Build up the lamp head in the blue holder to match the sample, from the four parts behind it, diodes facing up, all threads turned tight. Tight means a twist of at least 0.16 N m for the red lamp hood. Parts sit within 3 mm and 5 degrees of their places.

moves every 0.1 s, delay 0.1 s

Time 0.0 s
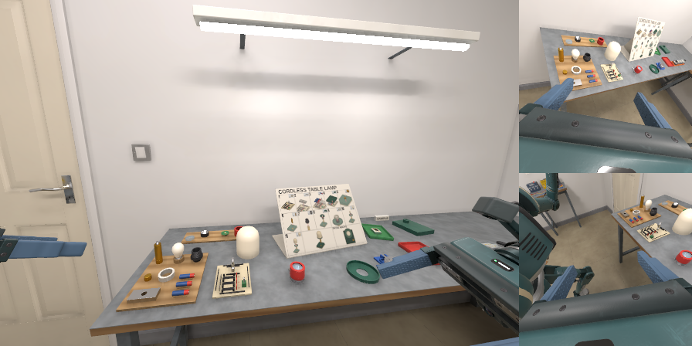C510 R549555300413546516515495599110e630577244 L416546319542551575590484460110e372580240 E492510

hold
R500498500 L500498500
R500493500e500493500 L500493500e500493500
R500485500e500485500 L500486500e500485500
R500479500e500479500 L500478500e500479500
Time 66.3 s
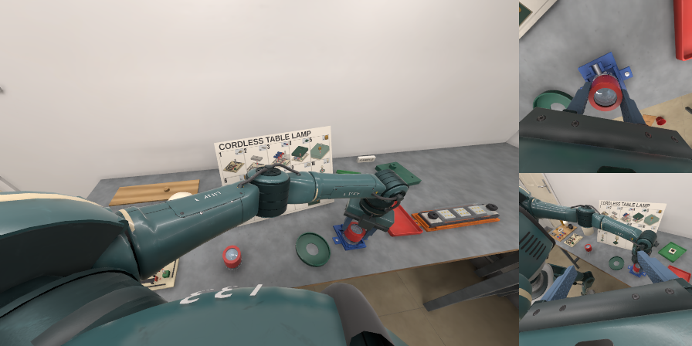C542 R580542264435546560565495576110e619564173 L576631322500600500582500443051e504565307 E524542

L499503500500555500500
L499503500500555500500
L499503500500555500500
L499503500500556500500
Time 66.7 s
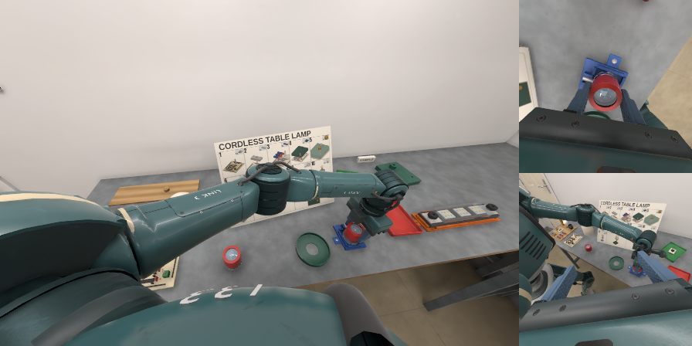C542 R580542264435546560565495576110e619564173 L576631321500600500517500401051e504564307 E524542

L499503501500556500500
L499503501500555500500
L499503501501555500500e499501502
L499503501501555500500
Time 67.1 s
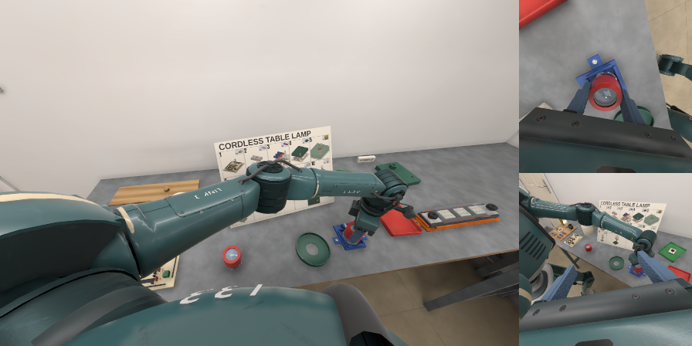C542 R580542264435546560565495576110e619564173 L576631321500600500442500419051e504562308 E524542

L500502501500555500500
L500502501500556500500
L500502501501556500500
L500502501501555500500
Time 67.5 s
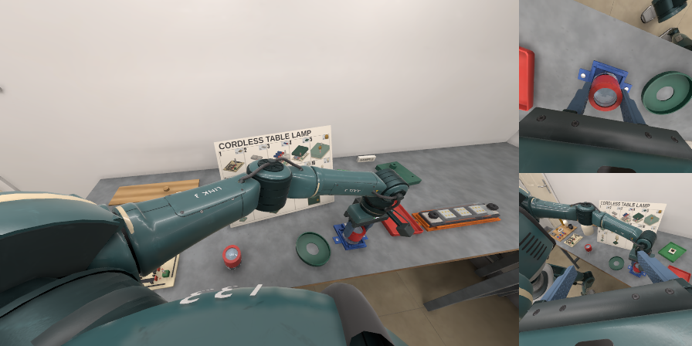C542 R580542264435546560565495576110e620564173 L576630321500600500401500485051e504561308 E524542

L500502501501555500500
L500502501500555500500
L500502501500555500500
L500502501500556500500
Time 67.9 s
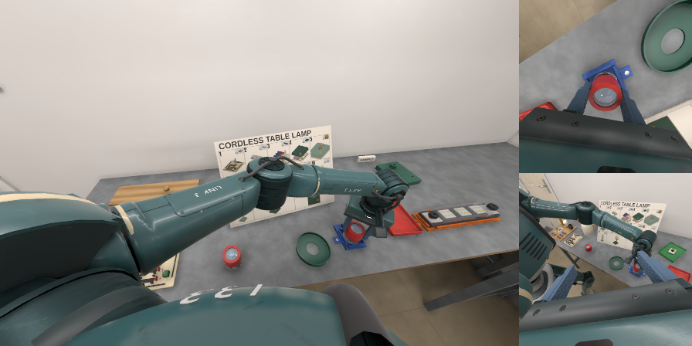C542 R580542264435546560565495576110e620564173 L576630321500600500419500559051e504561308 E524542

L500502501500552500500
L501502501500534500500
hold
hold
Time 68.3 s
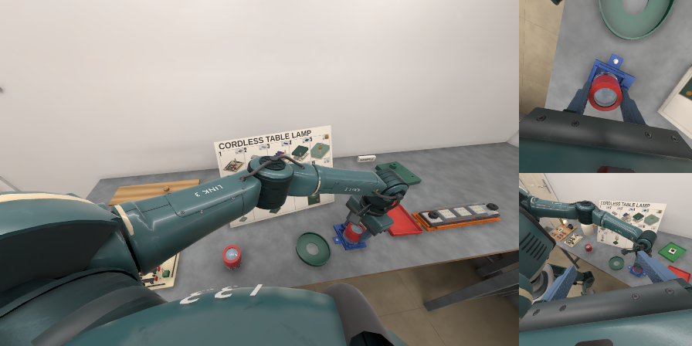C542 R580542264435546560565495576110e620564173 L576630321500600500466500594051e504560308 E524542

hold
L500502500500500500512
hold
hold
L500500500
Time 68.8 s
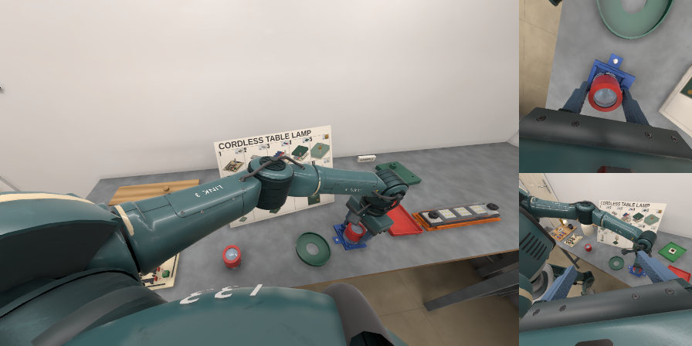C542 R580542264434546560565495576110e620564173 L576631321500600500467500594063e504560308 E524542

L500500500500489499500
L500500500500468500500
L500500500500452500500
L500500500500447500500e499505499
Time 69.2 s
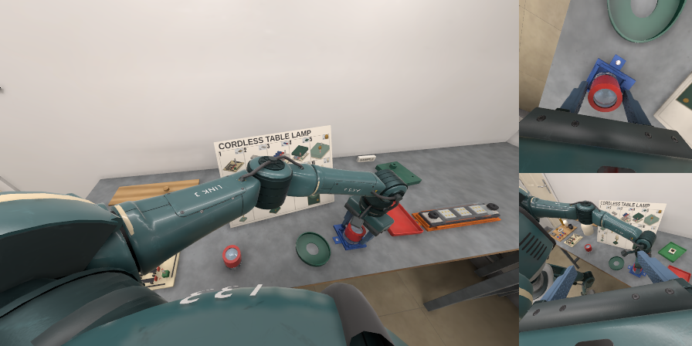C542 R580542264434546560565495576110e620564173 L576631321500600500448500586063e504560308 E524542

L500500500500446500500
L500500500500446500500
L500500500500446500500
L500500500500447500500
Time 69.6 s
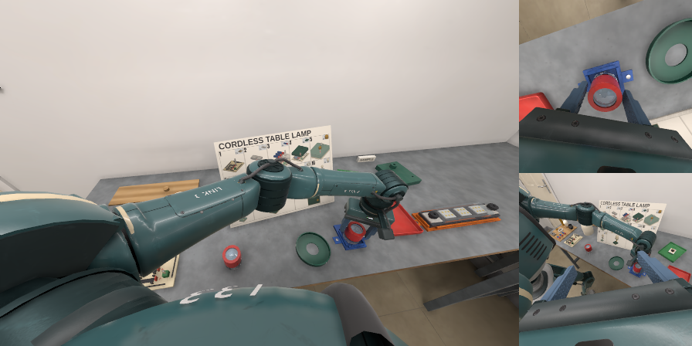C542 R580542264435546560565495576110e620564173 L576631321500600500403500525063e504562308 E524542

L500500501500446500500
L500500500500446500500
L500500499500446500500
L500500499500447499500
